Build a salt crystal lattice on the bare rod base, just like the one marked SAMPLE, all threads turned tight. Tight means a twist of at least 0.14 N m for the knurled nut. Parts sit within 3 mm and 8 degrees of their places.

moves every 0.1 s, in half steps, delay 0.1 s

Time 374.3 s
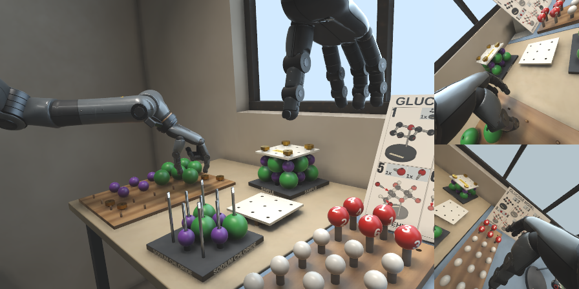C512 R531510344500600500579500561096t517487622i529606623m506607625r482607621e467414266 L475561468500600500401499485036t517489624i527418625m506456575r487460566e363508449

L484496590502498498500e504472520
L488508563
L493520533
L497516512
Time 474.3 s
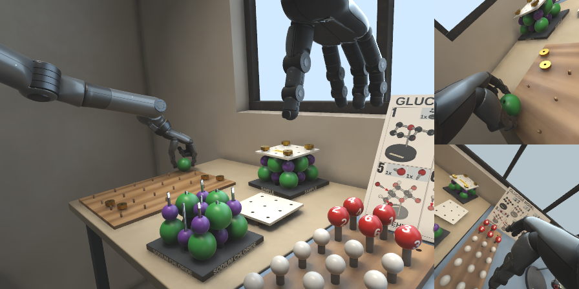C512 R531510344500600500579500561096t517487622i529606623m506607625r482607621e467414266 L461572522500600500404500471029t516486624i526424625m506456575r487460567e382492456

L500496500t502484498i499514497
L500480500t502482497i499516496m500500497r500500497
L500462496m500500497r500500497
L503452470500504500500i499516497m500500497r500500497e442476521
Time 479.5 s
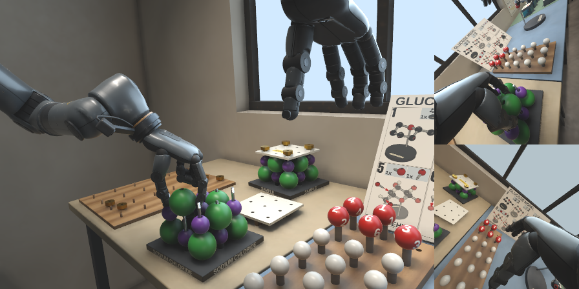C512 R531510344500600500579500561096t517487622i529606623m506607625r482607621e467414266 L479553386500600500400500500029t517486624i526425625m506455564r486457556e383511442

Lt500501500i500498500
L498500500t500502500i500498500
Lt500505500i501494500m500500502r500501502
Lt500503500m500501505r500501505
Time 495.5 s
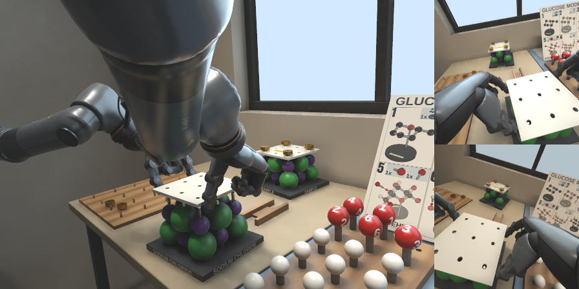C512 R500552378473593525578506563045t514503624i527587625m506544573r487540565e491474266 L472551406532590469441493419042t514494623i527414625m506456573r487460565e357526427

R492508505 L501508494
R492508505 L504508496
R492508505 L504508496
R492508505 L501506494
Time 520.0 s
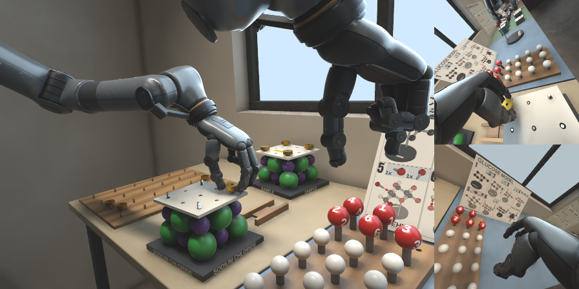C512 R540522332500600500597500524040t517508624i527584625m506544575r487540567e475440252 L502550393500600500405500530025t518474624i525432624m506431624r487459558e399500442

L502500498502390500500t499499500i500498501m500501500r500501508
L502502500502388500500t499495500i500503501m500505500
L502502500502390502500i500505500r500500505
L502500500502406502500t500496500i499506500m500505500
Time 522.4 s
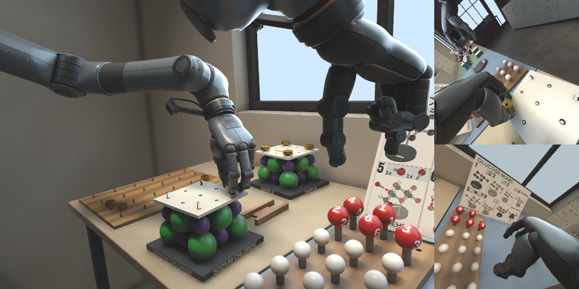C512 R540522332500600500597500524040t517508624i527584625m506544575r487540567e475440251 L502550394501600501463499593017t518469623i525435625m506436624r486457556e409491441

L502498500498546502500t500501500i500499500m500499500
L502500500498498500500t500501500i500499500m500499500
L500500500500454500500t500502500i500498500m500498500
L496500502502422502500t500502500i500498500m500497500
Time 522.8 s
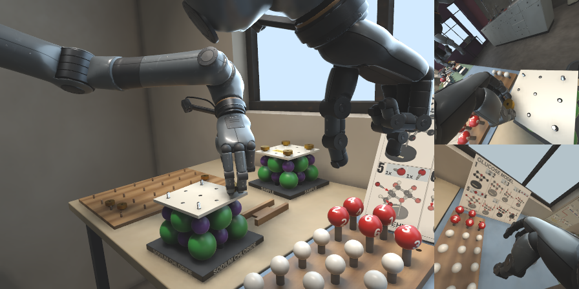C512 R540522332500600500597500524040t517508624i527584625m506544575r487540567e475440251 L503550394501600500480500598021t518472624i525433625m506435624r486457556e416489435

L494502501500408502500t500503500i500497500m500497500e434530544
L496502496498404500500t500502500e436546524
L499502494500402500500m500499500
L502500496500400500500r500500501
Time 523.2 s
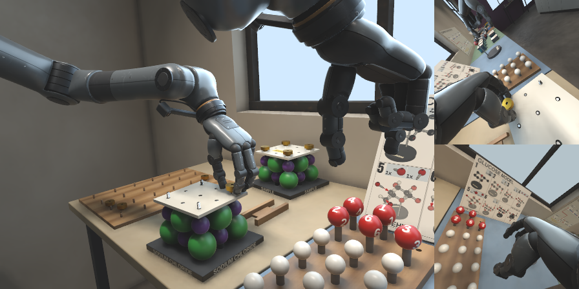C512 R540522332500600500597500524040t517508624i527584625m506544575r487540567e475440252 L502550394499600500423499564027t518474624i526430625m506432625r486457556e403495443

L500500496500398498500t499501500i500501500r500501505
L500500496502394498500r500503506
L502500496502390500500t499499500i500502500m500501500r500502509
L502500498502388500500t500495500i499506500m500505500
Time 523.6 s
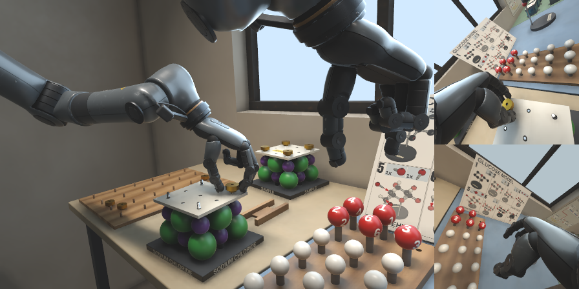C512 R540522332500600500597500524040t517508624i527584625m506544575r487540567e475440252 L502550393500600499400500493027t517475624i526430625m506431625r487460562e398507437

L502502500502388500500t500495500
L502500500504404500500t500496500i499506500m500505500
L500500498504428502500t500496499i500502499m500501499
L498500500502472502500t501489497i500504498m500505497r500500497
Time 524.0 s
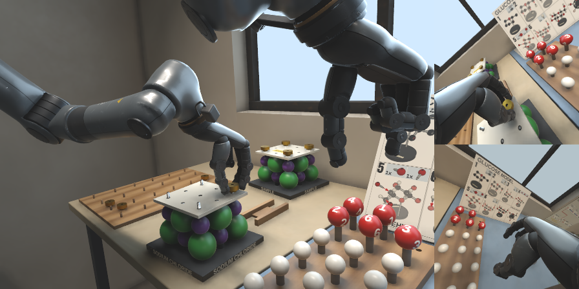C512 R540522332500600500597500524040t517508624i527584625m506544575r487540567e475440252 L502550393501600500431500427020t516472624i525436625m506435625r487460567e404515420

L498500500502520502500t502483494i499507497m500508496e494496523
L498500502500564500500t502486496i500506498m500508497r500500497
L498500502500592500500t501490497i500505499m500506498r500500497
L498500502500608500500t501488497i500505499m500507498r500500497e461472584
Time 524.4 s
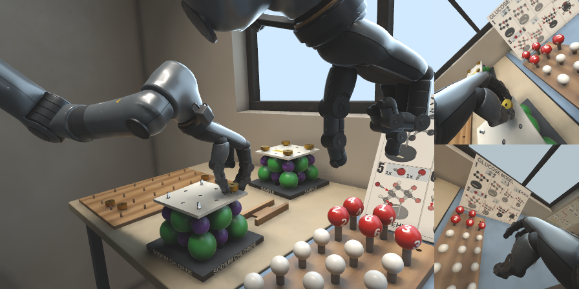C512 R540522332500600500597500524040t517508624i527584625m506544575r487540567e475440251 L502550393500600500416500445018t517470623i525436624m506435624r487460564e404514422

L498500502500612500500t501486496i499507498m500508497r500500497
L498500504498610500500t501485495r500500497
L498498504498610500500
L498498504498608500500r500499497
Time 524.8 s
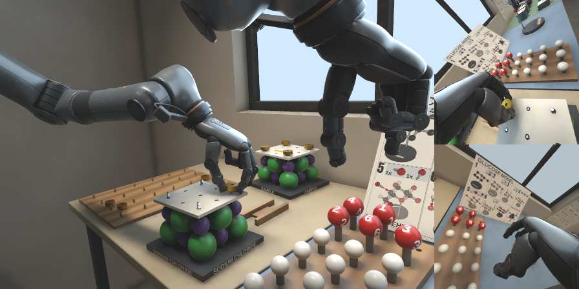C512 R540522332500600500597500524040t517508624i527584625m506544575r487540567e475440251 L502550393500600501403500524017t518470623i525436624m506435624r487460560e398506438

L500500504500600500500t500486496
L503498506500598500500
L503498506498600500500r500499499
L502498504498596500500t500491498i500505499m500506498
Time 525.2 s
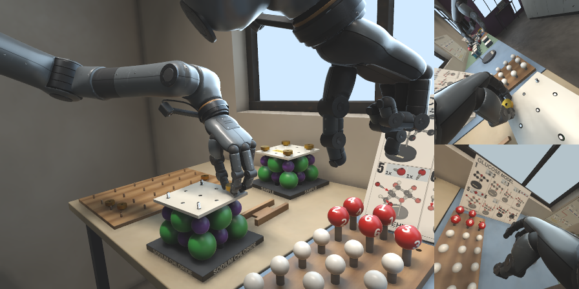C512 R540522332500600500597500524040t517508624i527584625m506544575r487540567e475440251 L502550394500600501445499584017t518469623i525436624m506435624r487459557e405493443

L502496502498580500500t500498500i500501500m500501500
L502496500498550500500t500501500i500499500m500499500r500501501
L500498500500502500500t499501500i500499500m500499500
L500498500500458502500t499502500i500499500m500498500
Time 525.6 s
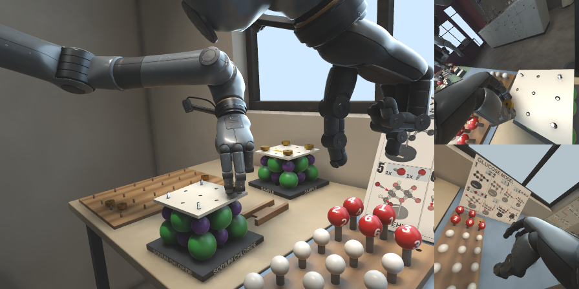C512 R540522332500600500597500524040t517508624i527584625m506544575r487540567e475440251 L502550394501600500489500599020t519471623i525434625m506434625r487459557e417489434

L498500502500426502500i500498500m500497500
L498502500500408500500t500502500e434530544
L498502498500404500500i500500499m500499499e434544526
L498500496500404500500
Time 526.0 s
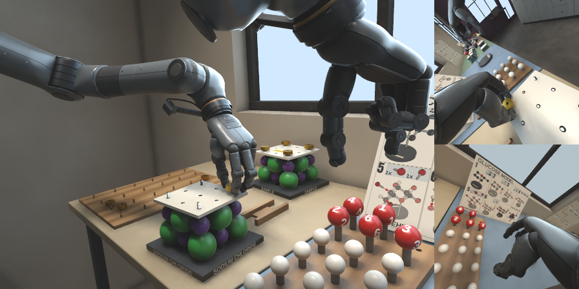C512 R540522332500600500597500524040t517508624i527584625m506544575r487540567e475440252 L502550394500600501437499578025t518473623i525432625m506431624r487459558e407493442

L500500496500400500500
L500502496500394498500
L500502496502390498500
L502500498502388500500t499500500i500499501m500499501r500501505
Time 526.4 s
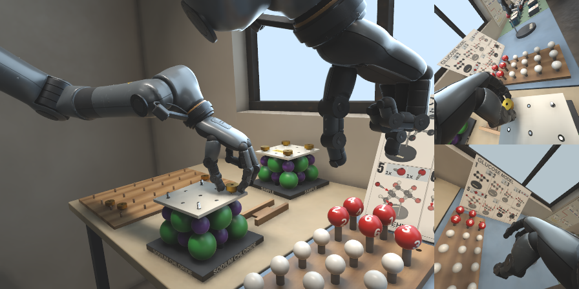C512 R540522332500600500597500524040t517508624i527584625m506544575r487540567e475440252 L502550393500600500401500514025t518474623i525432624m506431624r487459558e398504440

L504500498502386500500t499496500i500503501m500503501r500501509
L504502500502388502500
L502502500502404502500i499506500m500505500
L500500498504428502500t500499500i500501500m500501500
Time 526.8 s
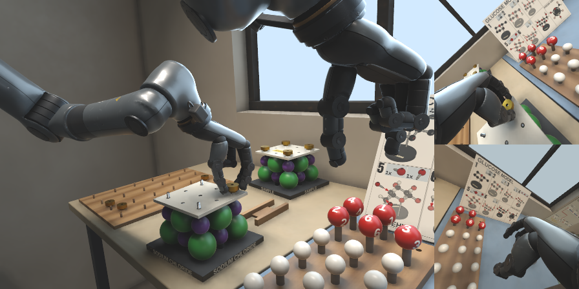C512 R540522332500600500597500524040t517508624i527584625m506544575r487540567e475440252 L502550393500600499422499437022t516473624i525434625m506434625r487460566e402514423

L498500500504456502500t501493498i500503499m500502499
Lt502487497i500506498m500505498r500500497
Lt502486496i499507498m500507497
Lt501488497i500505499r500500497
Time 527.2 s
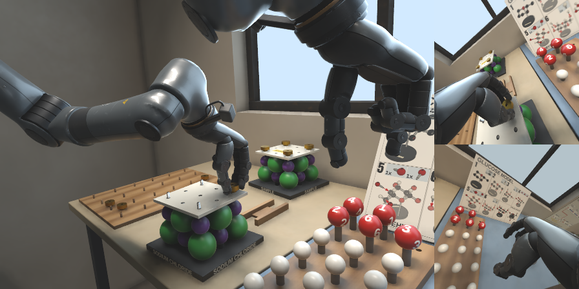C512 R540522332500600500597500524040t517508624i527584625m506544575r487540567e475440252 L502550393500600500442500419018t517470623i525436625m506435624r487460565e407515414

Lt501486496i500507498m500507497r500500497
L498500502500516500500t501484495i499508497m500508497r500500497
L498500502500538500500r500500497e484498542
L498500502500568500500t501483495i499508498m500509497r500500497
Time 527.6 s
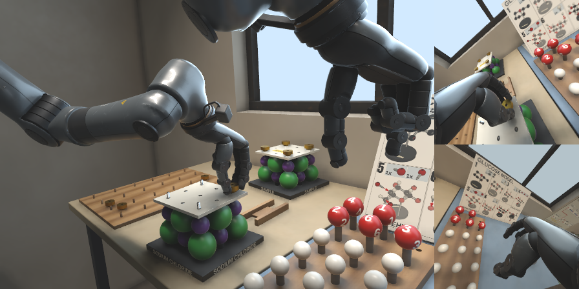C512 R540522332500600500597500524040t517508624i527584625m506544575r487540567e475440252 L502550393500600500435500424017t517470623i525437624m506435624r487460561e407515415

L496500502500594500500
L496500504498610500500r500499498
L496502504498612500500e471458583
L498502504500612500500
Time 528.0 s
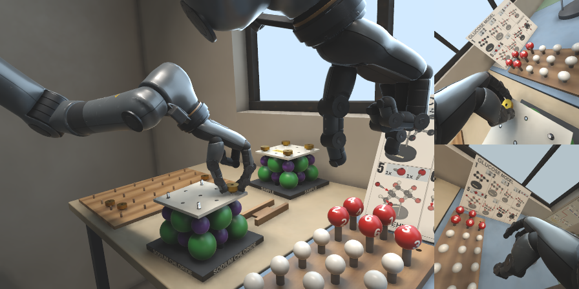C512 R540522332500600500597500524040t517508624i527584625m506544575r487540567e475440251 L502550393500600500401500483017t517470623i525436625m506435624r487459558e399513430

L498500504500612500500i499509497r500499499
L499502506498606500500
L501502506498600500500
L501500508498598500500r500499499
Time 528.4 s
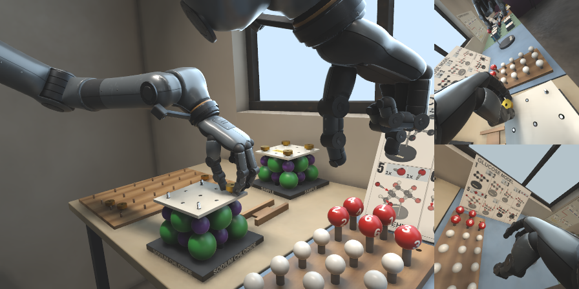C512 R540522332500600500597500524040t517508624i527584625m506544575r487540567e475440251 L502550393500600501419499558017t517470623i525437624m506435624r487458557e400499443

L503500506500600500500
L503500506498596500500t500489497i500506498m500506498
L502500504498580500500t500498500i500502500m500502500r500501500
L502500502498552500500t500501500i500499500m500499500r500501501
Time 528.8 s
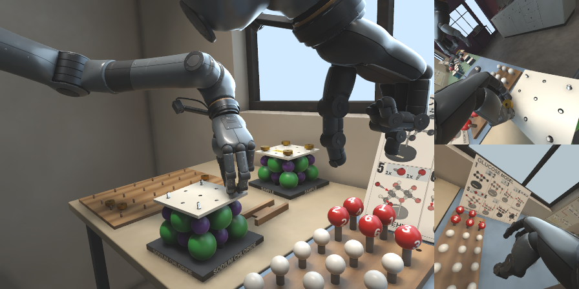C512 R540522332500600500597500524040t517508624i527584625m506544575r487540567e475440251 L502550394500600500475500597018t517469623i525436625m506435624r486457556e412491438

L500500500500504500500t500502500i500499500m500499500
L500500502500458500500t499502500i500499500m500498500
L498502502500422500500t499502500i500498500m500497500
L496502500500404500500t499503500i500497500m500497500e429538542
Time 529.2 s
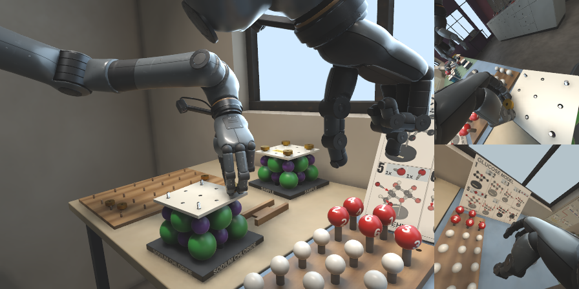C512 R540522332500600500597500524040t517508624i527584625m506544575r487540567e475440252 L502550394500600501468499595023t517472624i525433625m506433625r487458557e414490437

L498500498500398500500e432550524
L500500498498398500500i500500499m500500499
L502500496498396500500
L502500496500392500500m500501500
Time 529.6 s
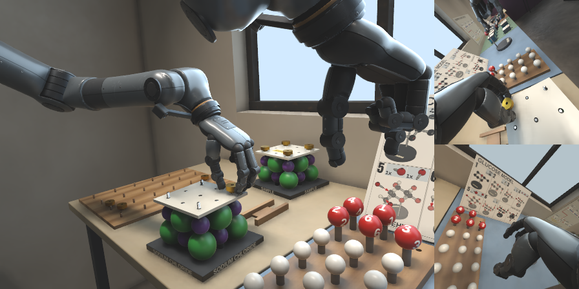C512 R540522332500600500597500524040t517508624i527584625m506544575r487540567e475440252 L502550394499600500412499547027t516475624i526431624m506431624r487458557e400499443

L502500496502390500500i500501500
L502502496502388500500t501498500r500502509
L502502498502388500500t501495500i500503500m500505500
L502502500504390500500i500503500
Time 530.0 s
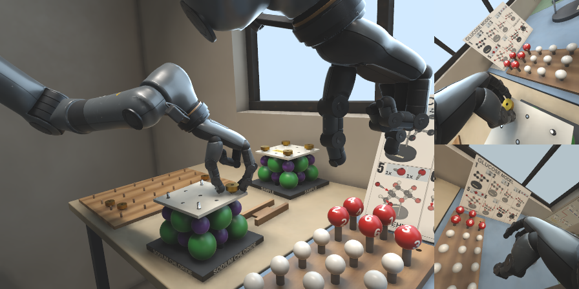C512 R540522332500600500597500524040t517508624i527584625m506544575r487540567e475440252 L502550393500600499405500468026t517474624i525432624m506431624r487460562e399511432

L500500500504410502500t500496500i500504500m500505500
L500500498502436502500t500501500i500503500m500503500
L500502498502482502500t501498499i500499500m500501500
L498502500502530502500t502491498i500501500m500503499r500499499
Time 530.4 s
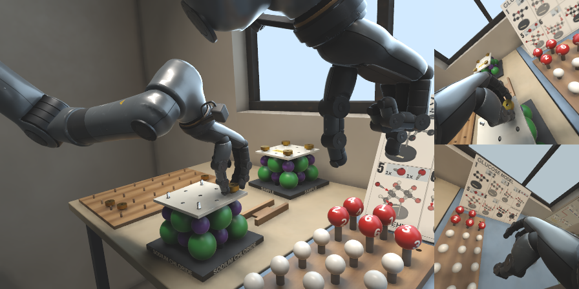C512 R540522332500600500597500524040t517508624i527584625m506544575r487540567e475440252 L502550393501600500437500422021t516473624i525435624m506436625r487460566e406516416

L496502500500570502500t502484496i500505499m500506497r500500497e469490563
L498502502500596502500t502481494i499508497m500508496
L498502502500610500500r500500497
L498500502498612500500t501483495i499509498m500508497r500500497
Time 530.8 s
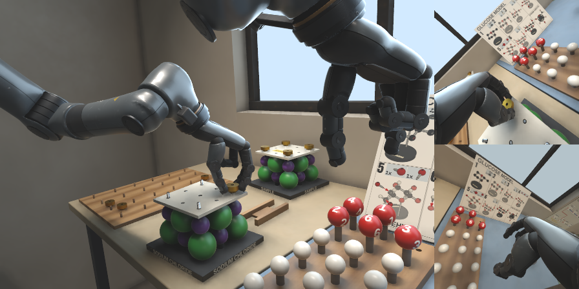C512 R540522332500600500597500524040t517508624i527584625m506544575r487540567e475440252 L502550393500600501406500467017t517470623i525434624m506437624r487460564e401514426

L498500502498612500500i499510498r500500497
L500500502498610500500t500484495r500500497
L498500502498606500500m500509497r500500497
L500500504500602502500
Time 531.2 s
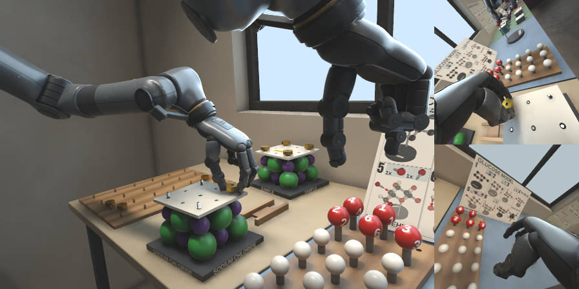C512 R540522332500600500597500524040t517508624i527584625m506544575r487540567e475440252 L502550394500600501412500547017t517469623i525434625m506436624r487460560e398503441

L500500504500600502500
L500500504498600500500r500499499
L500498502498592500500t501492498i500505499m500505498
L500498500498574502500t500501500i500501500m500501500r500500501
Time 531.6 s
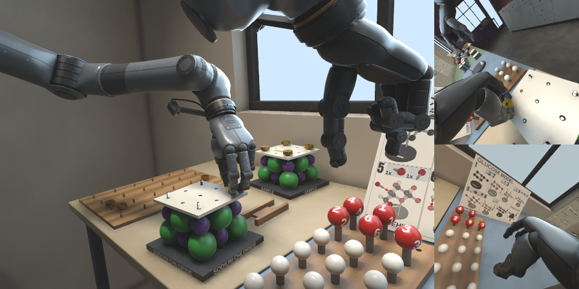C512 R540522332500600500597500524040t517508624i527584625m506544575r487540567e475440251 L502550394501600501466500594017t517469623i525434625m506436624r487459558e409492440

Li500499500m500499500r500501501
L498498500500488502500t499501500i500498500m500498500
L496500502500444500500t500501500i500498500m500497500
L496502500500414500500t500502500i500497500m500497500
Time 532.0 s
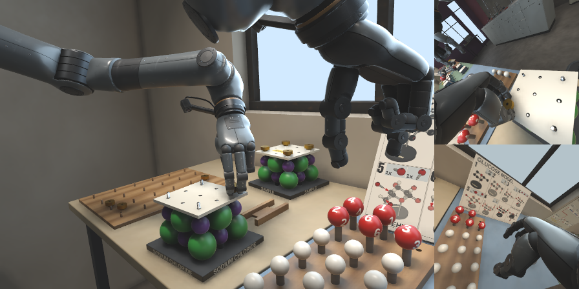C512 R540522332500600500597500524040t517508624i527584625m506544575r487540567e475440252 L502550394500600500478500597022t516472623i525432625m506434625r487460559e415490435

L496500498500402500500e431540538
L498500496500398500500e435552518
L499500494500398498500m500500499
L501500494500394498500
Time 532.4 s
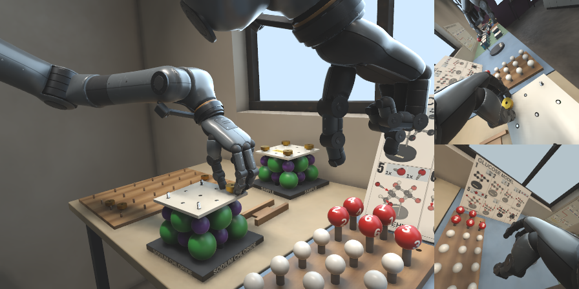C512 R540522332500600500597500524040t517508624i527584625m506544575r487540567e475440252 L501550394499600501419499559026t517473623i526429625m506432625r487460559e402498442

L502500496500390498500t500502500i500501500m500499500r500500503
L502498496500388498500r500500505
L502498498502388500500t500497500i500505499m500503500r500500507
L502500498502388500500i499506500m500505500
